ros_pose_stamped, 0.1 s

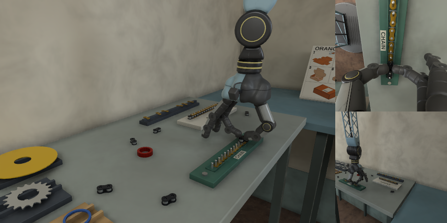R 485 -63 895, 0 0 -100, 100 6 1, 7, tips 0 -18 158, 30 95 176, 0 12 160, -30 94 176. Camera 221 524 1159, 65 -70 -30, -74 -68 0
pose: {position: {x: 0.4852, y: -0.0630, z: 0.8951}, orientation: {x: 0.687, y: 0.727, z: 0.003, w: 0.000}}
gripper: {position: 0.0066}
thumb: {thumb_x: 0.0000, thumb_y: -0.0176, thumb_z: 0.1583}
index: {index_x: 0.0303, index_y: 0.0951, index_z: 0.1764}
middle: {middle_x: 0.0000, middle_y: 0.0123, middle_z: 0.1600}
ring: {ring_x: -0.0303, ring_y: 0.0942, ring_z: 0.1763}

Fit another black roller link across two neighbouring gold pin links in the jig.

pose: {position: {x: 0.4847, y: -0.0630, z: 0.8885}, orientation: {x: 0.687, y: 0.727, z: 0.021, w: 0.017}}
gripper: {position: 0.0000}
thumb: {thumb_x: 0.0000, thumb_y: -0.0151, thumb_z: 0.1567}
index: {index_x: 0.0303, index_y: 0.0956, index_z: 0.1762}
middle: {middle_x: 0.0000, middle_y: 0.0083, middle_z: 0.1580}
ring: {ring_x: -0.0303, ring_y: 0.0941, ring_z: 0.1764}
